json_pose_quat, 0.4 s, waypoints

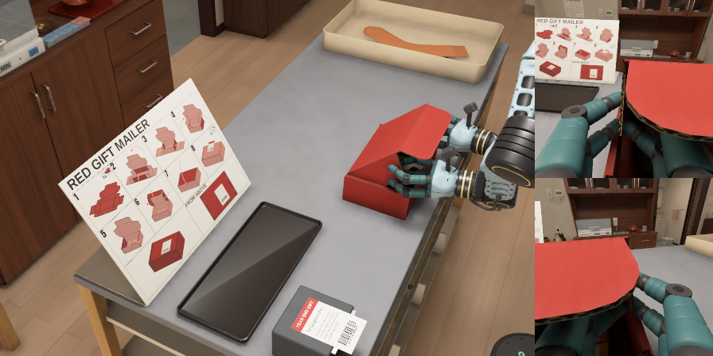R 555 -107 957, 98 -17 -11, -17 -98 -3, 0, tips 19 -2 130, 19 10 130, -19 11 130, -19 0 127. L 556 99 956, 99 8 -12, 8 -100 3, 0, tips 19 5 130, 19 -7 130, -19 -8 131, -19 4 129. Base. Camera 333 1087 1764, 37 -67 -64, -88 -47 -1
{"right": {"position": [0.555, -0.107, 0.957], "rotation": [0.046, 0.742, -0.074, 0.664], "gripper": 0.000, "thumb": [0.019, -0.002, 0.130], "index": [0.019, 0.010, 0.130], "middle": [-0.019, 0.011, 0.130], "ring": [-0.019, 0.000, 0.127]}, "left": {"position": [0.556, 0.099, 0.956], "rotation": [0.017, -0.746, -0.042, -0.664], "gripper": 0.000, "thumb": [0.019, 0.005, 0.130], "index": [0.019, -0.007, 0.130], "middle": [-0.019, -0.008, 0.131], "ring": [-0.019, 0.004, 0.129]}, "base": [0.000, 0.000, 0.000]}

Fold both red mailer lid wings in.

{"right": {"position": [0.556, -0.107, 0.958], "rotation": [0.046, 0.740, -0.075, 0.667], "thumb": [0.019, 0.025, 0.110], "index": [0.019, -0.032, 0.094], "middle": [-0.019, -0.030, 0.096], "ring": [-0.019, 0.033, 0.098]}, "left": {"position": [0.558, 0.099, 0.957], "rotation": [0.017, -0.745, -0.043, -0.666], "thumb": [0.019, -0.022, 0.110], "index": [0.019, 0.035, 0.091], "middle": [-0.019, 0.035, 0.090], "ring": [-0.019, -0.032, 0.099]}}
